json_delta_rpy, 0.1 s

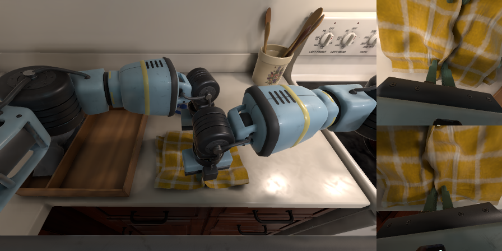R 358 -42 928, 3 2 -100, 18 -98 -1, 13. L 486 -37 929, -4 -2 -100, -4 100 -2, 13. Base. Head 0 49. Camera 158 0 1374, 66 0 -75, 0 -100 0

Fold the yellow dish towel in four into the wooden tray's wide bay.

{"right": {"position": {"x": -0.1, "y": 0.4, "z": 0.0}, "grip": 0.08}, "left": {"grip": 0.08}}
